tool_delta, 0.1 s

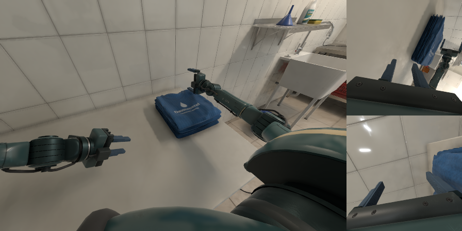R 104 329 748, -47 12 87, 5 99 -10, 110. L -185 383 284, 52 64 57, 43 -77 47, 41. Base. Head -28 40. Camera 1297, 0 64 77, 100 0 0

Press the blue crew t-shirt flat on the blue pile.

R500513502500500500500 L500500500500500500500 B500500500
